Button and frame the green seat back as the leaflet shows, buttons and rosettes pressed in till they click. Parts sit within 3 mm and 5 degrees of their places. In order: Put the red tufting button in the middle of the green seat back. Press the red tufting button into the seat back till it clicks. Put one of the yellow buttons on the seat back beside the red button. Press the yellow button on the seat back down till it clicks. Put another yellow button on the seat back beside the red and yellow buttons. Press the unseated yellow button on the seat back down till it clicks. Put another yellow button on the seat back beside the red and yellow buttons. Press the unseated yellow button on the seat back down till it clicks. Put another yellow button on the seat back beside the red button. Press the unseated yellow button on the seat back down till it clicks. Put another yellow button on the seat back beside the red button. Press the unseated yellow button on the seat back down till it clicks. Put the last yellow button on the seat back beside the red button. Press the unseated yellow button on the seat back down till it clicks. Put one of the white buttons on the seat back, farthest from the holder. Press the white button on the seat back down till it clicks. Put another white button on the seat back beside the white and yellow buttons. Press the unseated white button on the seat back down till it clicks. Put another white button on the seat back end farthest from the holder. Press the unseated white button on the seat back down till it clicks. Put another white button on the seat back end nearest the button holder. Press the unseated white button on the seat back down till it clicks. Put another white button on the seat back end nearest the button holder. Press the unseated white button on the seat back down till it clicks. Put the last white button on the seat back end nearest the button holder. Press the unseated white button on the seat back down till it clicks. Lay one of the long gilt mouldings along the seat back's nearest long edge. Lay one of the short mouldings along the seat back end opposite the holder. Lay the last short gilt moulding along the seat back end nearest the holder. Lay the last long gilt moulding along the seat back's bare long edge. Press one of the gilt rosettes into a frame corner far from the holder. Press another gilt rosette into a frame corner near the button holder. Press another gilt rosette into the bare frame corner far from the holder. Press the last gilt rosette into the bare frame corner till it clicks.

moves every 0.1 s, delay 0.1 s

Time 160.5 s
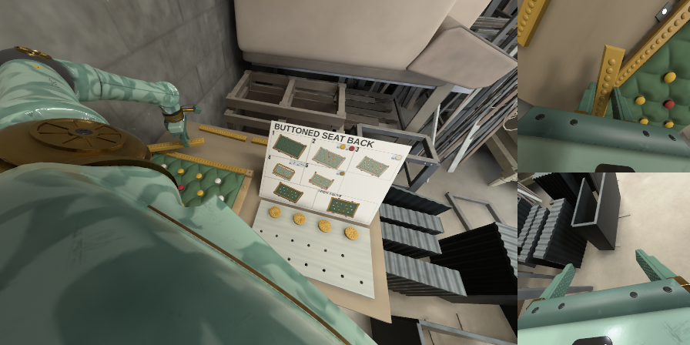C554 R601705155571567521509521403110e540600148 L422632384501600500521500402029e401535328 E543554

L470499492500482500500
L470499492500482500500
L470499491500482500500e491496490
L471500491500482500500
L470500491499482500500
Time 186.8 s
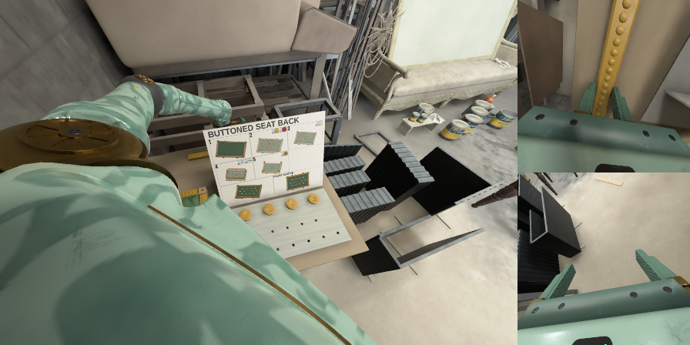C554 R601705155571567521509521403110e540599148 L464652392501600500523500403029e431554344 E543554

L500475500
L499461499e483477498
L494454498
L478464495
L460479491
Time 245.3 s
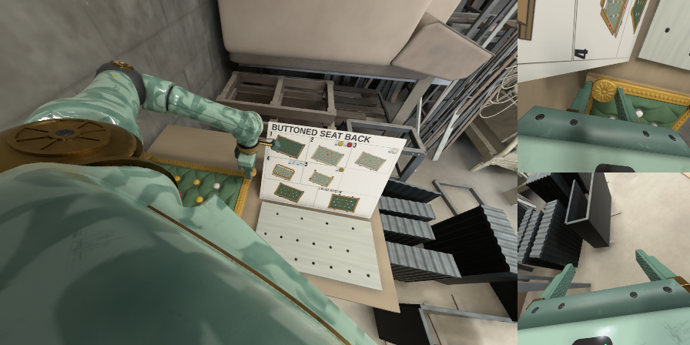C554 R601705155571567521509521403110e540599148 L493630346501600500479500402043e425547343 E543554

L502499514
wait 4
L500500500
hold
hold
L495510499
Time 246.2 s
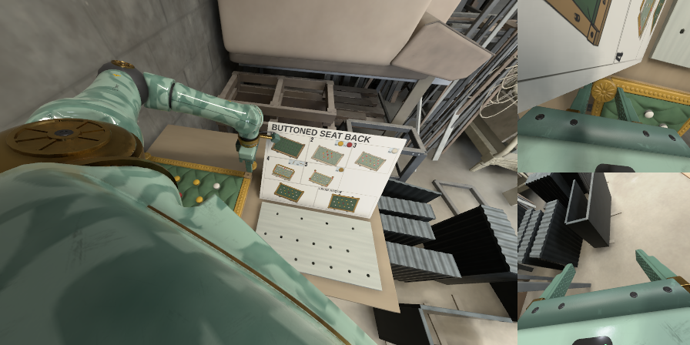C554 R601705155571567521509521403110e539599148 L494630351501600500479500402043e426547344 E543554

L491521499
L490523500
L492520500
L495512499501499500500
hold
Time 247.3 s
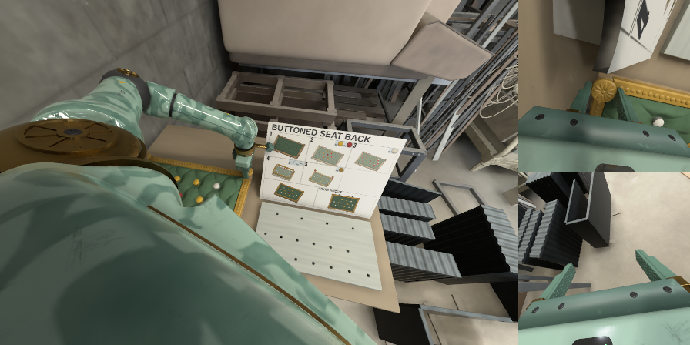C554 R601705155571567521509521403110e539599148 L490640351501600500479501402043e426550343 E543554

L500507500
L500509500
L500509500
L500509500
L499509499
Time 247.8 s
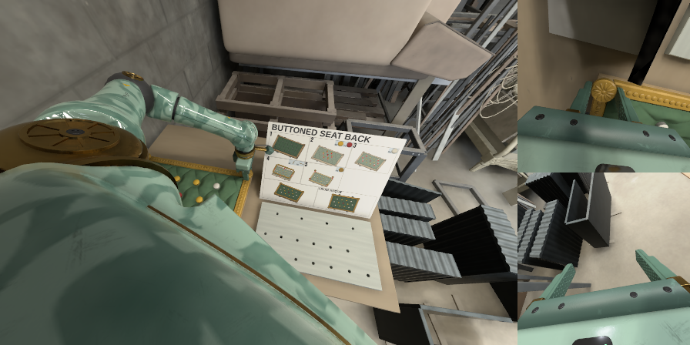C554 R601705155571567521509521403110e539599148 L490645351501600500479501402043e427552343 E543554

L499510500
L499513500
L499514500
hold
hold
L499507500
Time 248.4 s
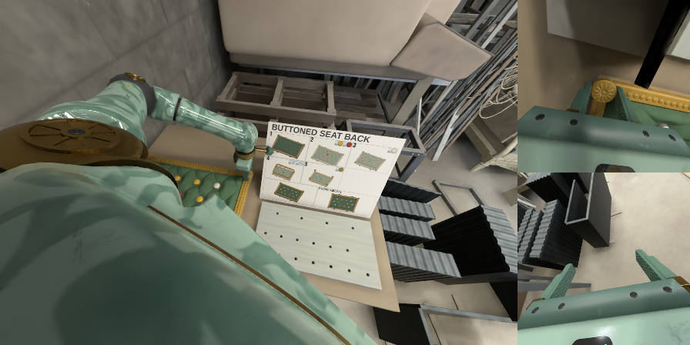C554 R601705155571567522509522403110e540599149 L490645352501600501479501402043e428553344 E543554

L499502500500500500512
L500501500
L500501499
hold
L500499499
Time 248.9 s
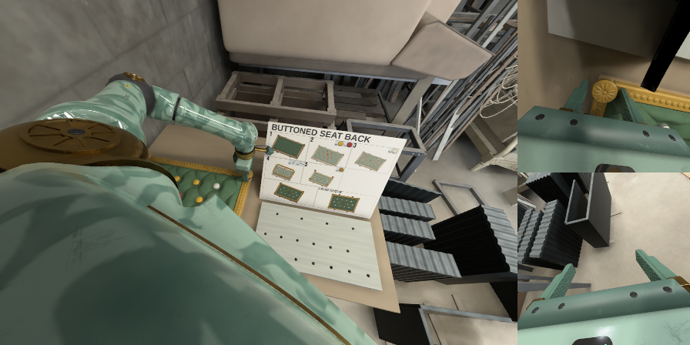C554 R601705155571567521509521403110e540599148 L490645351501600501479501402054e427553343 E543554

L500489499
L499476499
L496463497
L492454495500500500524
L484453490
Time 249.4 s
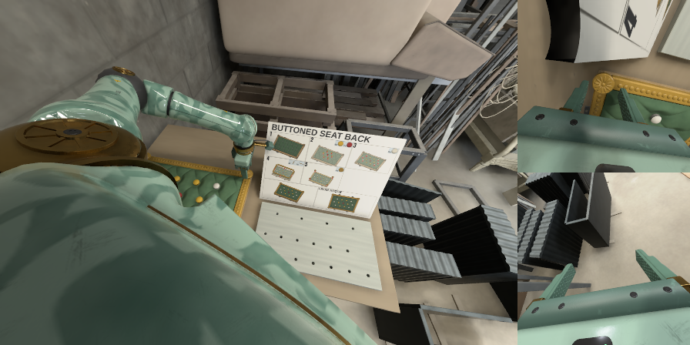C554 R601705155571567521509521403110e539599148 L489636351501600501479501402055e423548342 E543554

L476457485499500500540
L471462482499500501540
L470467481500500501540
L475475484500500500535
L483483489
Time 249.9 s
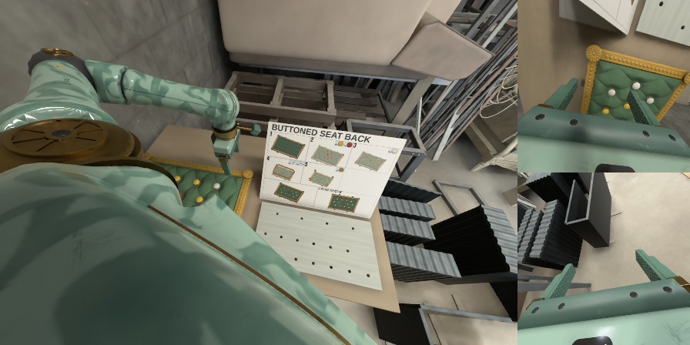C554 R601705155571567521509521403110e540599148 L476613343501600501479501402095e407538333 E543554

L491491494
hold
hold
hold
hold
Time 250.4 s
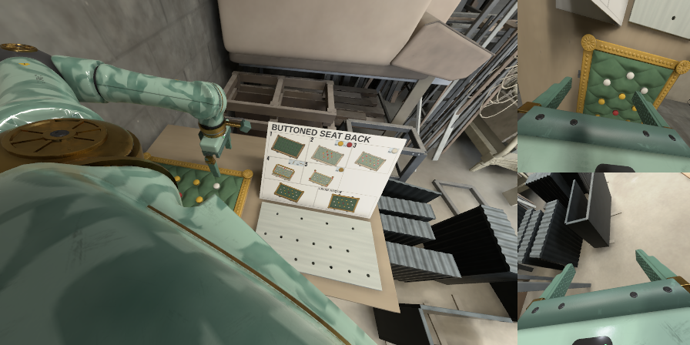C554 R601705155571567521509521403110e539599148 L471608340501600501479501402110e401535328 E543554

hold
hold
hold
hold
hold
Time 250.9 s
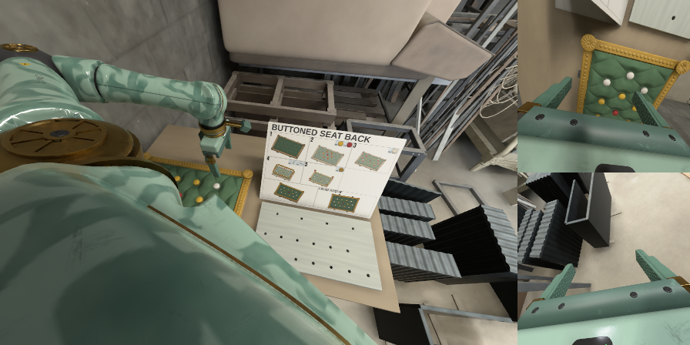C554 R601705155571567521509521403110e539599148 L471609340501600501479501402110e401535328 E543554

hold
hold
hold
hold
hold
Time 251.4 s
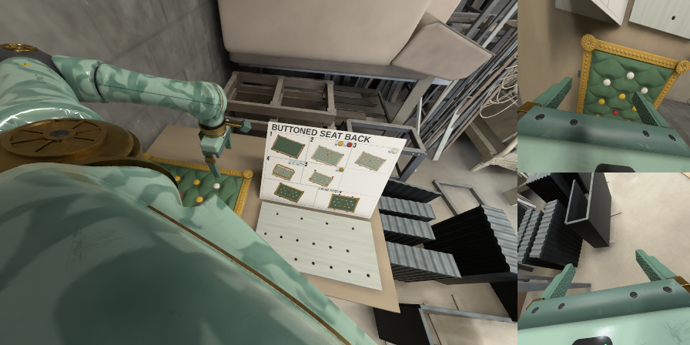C554 R601705155571567521509521403110e540599148 L471609340501600501479501402110e401535328 E543554

done
